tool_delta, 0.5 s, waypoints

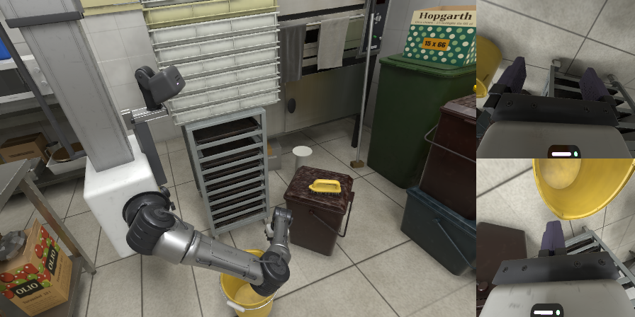R 64 967 717, -24 97 -4, -95 -25 -18, 0. L -479 970 920, 0 100 0, -44 0 90, 94. Base. Camera 1371, -6 55 83, 99 10 0

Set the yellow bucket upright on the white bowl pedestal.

R561473631500496517555 L503499501500500500500 B500500500
